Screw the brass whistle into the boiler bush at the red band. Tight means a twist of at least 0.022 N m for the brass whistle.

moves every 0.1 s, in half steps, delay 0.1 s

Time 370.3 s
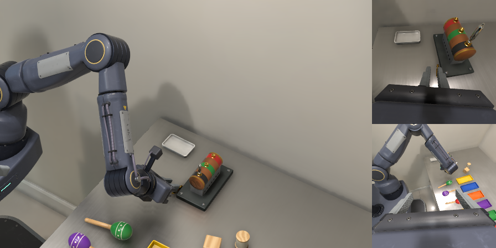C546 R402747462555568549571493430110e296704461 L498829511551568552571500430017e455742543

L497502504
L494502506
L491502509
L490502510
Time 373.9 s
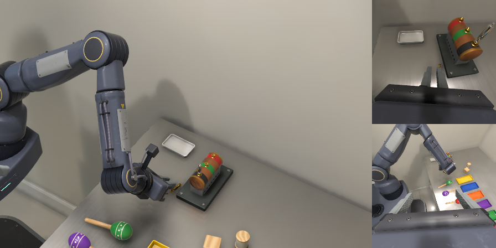C546 R402747462555568549571493430110e296704461 L496829514552568552571500430013e455740543

L504492498
L507492492e503506501
L508494489
L509496491
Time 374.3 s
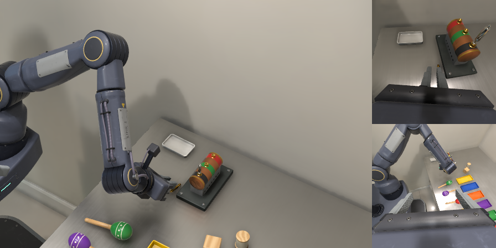C546 R402747462555568549571493430110e296704461 L496828513551568552571500430013e455741544

hold
hold
hold
hold
hold
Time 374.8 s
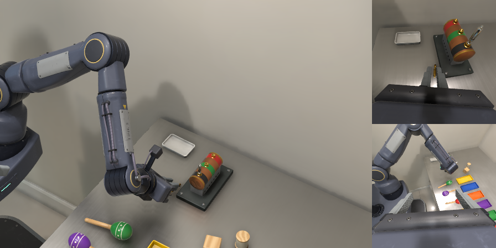C546 R402747462555568549571493430110e296705461 L498828512551568552571500430013e455741543

L500502500500498500500
L502506499500494500500
L500510500
L500510500
L498510501
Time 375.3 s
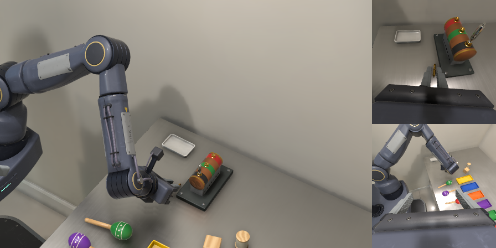C546 R402747462555568549571493430110e296705461 L498829511550568553573500432013e455743542

L498508501
hold
hold
L498500501500500500495
hold
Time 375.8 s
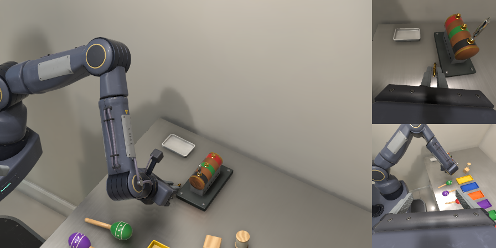C546 R402747462555568549571493430110e296705461 L498831511550568553573500432013e456744541

L498500501500500500495
L498500501500500500496
hold
hold
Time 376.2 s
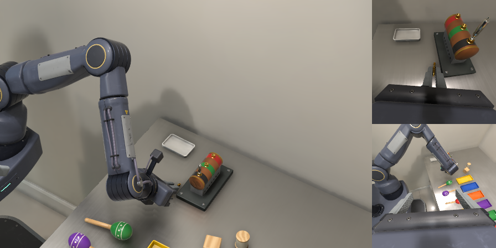C546 R402747462555568549571493430110e296705461 L498831511550568554573500432007e456744541

L498500501498500501497
hold
hold
hold
L498486501494494494500
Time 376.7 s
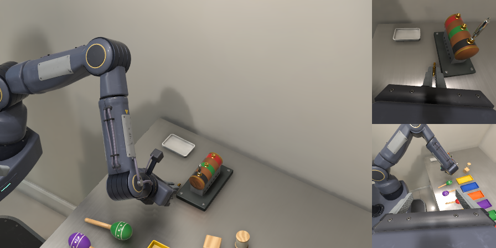C546 R402747462555568549571493430110e296705461 L498831511550568553573500432007e456744541

L500470500487486489500
L504452500482478483500
L507440501474470477500
L512430501469462471500e486468525
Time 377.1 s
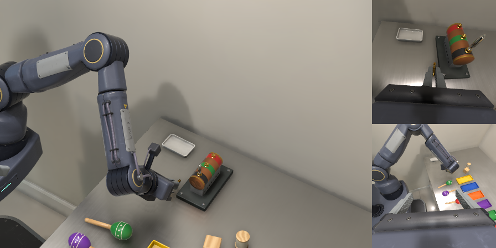C546 R402747462555568549571493430110e296705461 L499825511550569552579489439007e454740543

L515426503464456467500e485470526
L521430505461454466500
L524432507459452465500
L525440509461452464500
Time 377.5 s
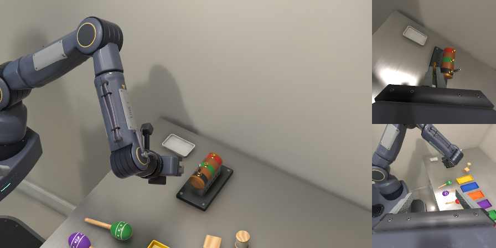C546 R402747462555568549571493430110e296705461 L502810511550571550586457473007e450733548

L525448509461452466500
L528456510461452466500
L530462513459452465500
L531470515459452465500e497494520
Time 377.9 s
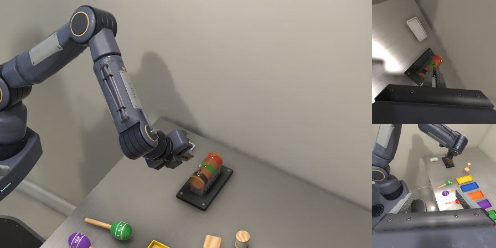C546 R402747462555568549571493430110e296705461 L508799513551572546574435519007e447728552

L528476514460452467500e501498518
L529482516460452467500
L526488515461454469500
L525494516459452470500
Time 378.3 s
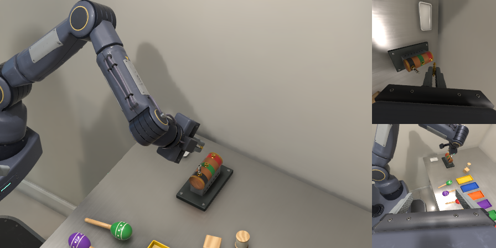C546 R402747462555568549571493430110e296704461 L515794516553573543542434562007e446727556

L523498517458452468500
L520506516458450468500
L515512515459452470500
L512516514456452469500e503506514
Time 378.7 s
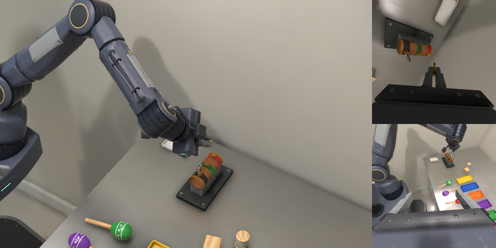C546 R402747462555568549571493430110e296704461 L520794519555574539501452588007e446726558

L509520513456454469500
L504520512462458475500
L500518509471466479500
L498516505478474485500
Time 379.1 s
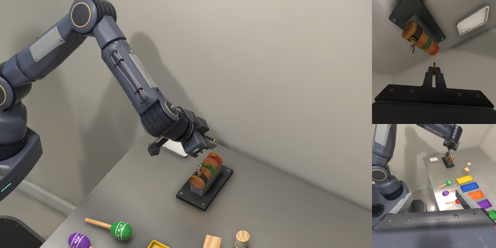C546 R402747462555568549571493430110e296705461 L523798522557574536462485591007e446727561

L497512504484484491500
L498504501491492496500
hold
hold
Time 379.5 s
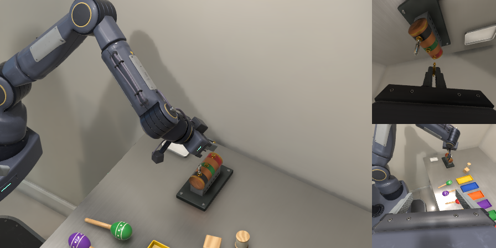C546 R402747462555568549571493430110e296705461 L523801523558573535449500586007e446727561

hold
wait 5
L498502501499498498500
L498504501
L498508501497500499500
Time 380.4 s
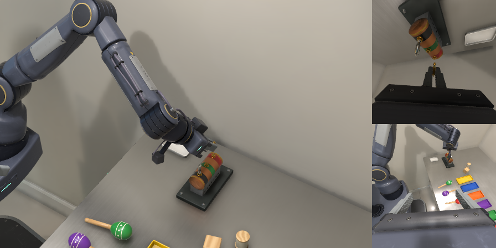C546 R402747462555568549571493430110e296705461 L523802523558573535448500586007e447727561

L501510502496502497500
L501508502496500497500
L498506501497500499500
L498504501
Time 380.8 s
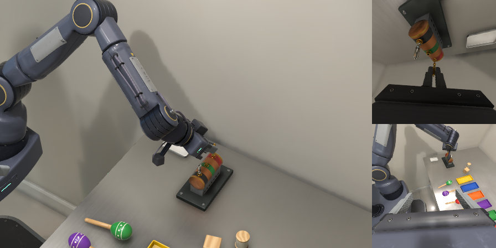C546 R402747462555568549571493430110e296705461 L523804523559573533449503586007e447728561

L498502501
L498502501
L497502499
L498502501
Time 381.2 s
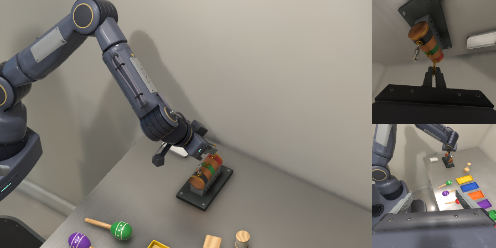C546 R402747462555568549571493430110e296705461 L523805523559574533449503586007e447728561

L498502501
L498502501
hold
hold
L496502502500516500500
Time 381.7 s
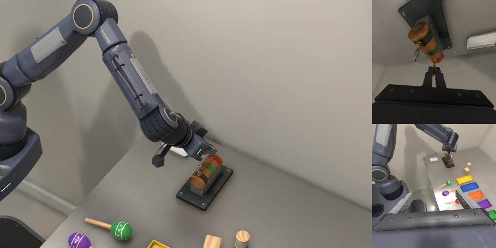C546 R402747462555568549571493430110e296705461 L523805523560573533449503586007e447728561

L496502502500532500500
L497502504500538500500
L497502504498540501500e482486543
L497502504501540502500
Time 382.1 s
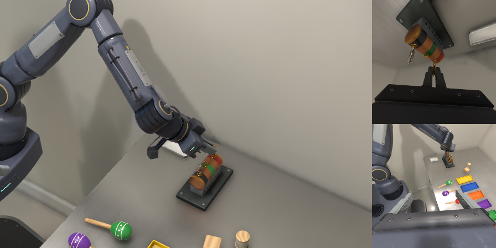C546 R402747462555568549571493430110e296705461 L523805523566573518470503595007e444725566

L496502505501538502500
L497502504500540500500
L497502504500540500500
L497502504501538502500
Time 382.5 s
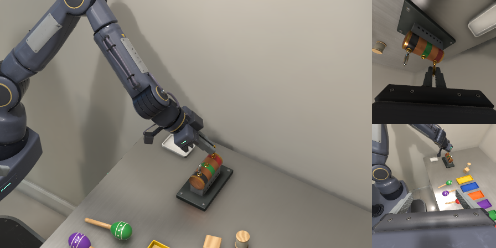C546 R402747462555568549571493430110e296704461 L523805523568573498499504600007e440722574

L497502504501538502500
L496502505501538502500
L497502506501536502500
L497498504502522499500
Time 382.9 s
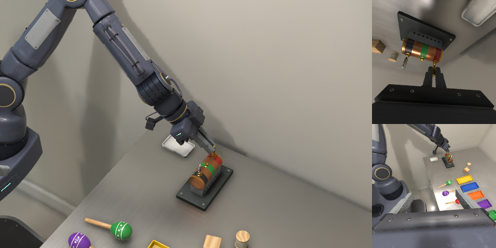C546 R403747462555568549571493430110e296704461 L523805523565573479527504596007e437721581

L497496504
hold
hold
L497494504500500500508
hold
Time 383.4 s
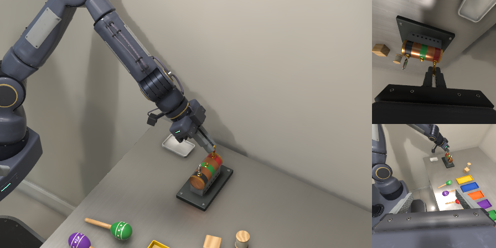C546 R403747462555568549571493430110e296704461 L523805523563573475534503594007e436722583

hold
L496496502
L498500501502500504500
L500500500506500511500
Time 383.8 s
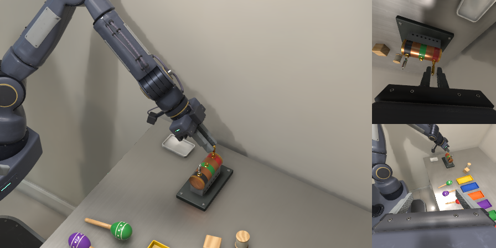C546 R402747463555568549571493430110e296704461 L523805524563573475534503594015e436722584

L500500500508498519500
L500500500510500527500
L499502498513500532500
L499502498513500534500
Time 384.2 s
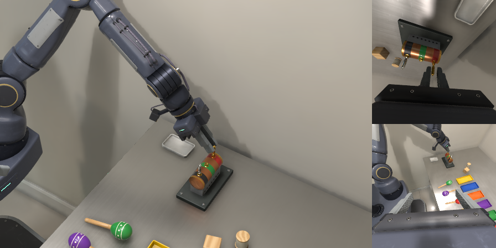C546 R402747462555568549571493430110e296704461 L524805524553582479533503594015e439725584

L499500498513500534500
L500500500512500535500
L499500498512500535500
L500502500513500532500e545546460
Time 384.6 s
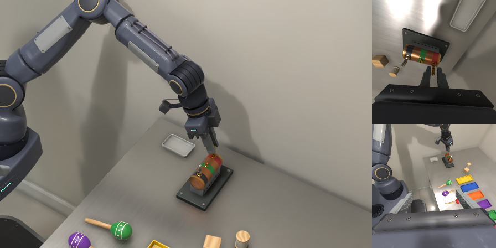C546 R403747462555568549571493430110e296704461 L524806524530595488532502595015e448733580

L500502500513500534500
L500502500513500534500
L497500499511500526500
L496498500507500512500
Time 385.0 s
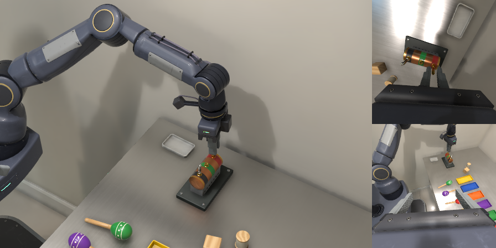C546 R403747463555568549571493430110e296704461 L525806523505600497532501595015e457743569

L496496502
hold
hold
L498500501499500498492
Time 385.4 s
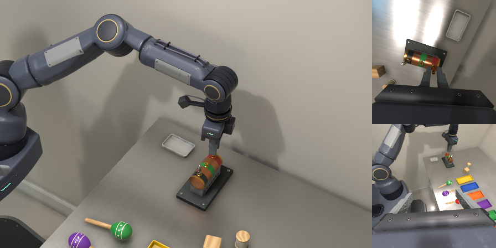C546 R402747463555568549571493430110e296704461 L524806523499600500533500595015e458745566

hold
hold
hold
L499496503502500499497
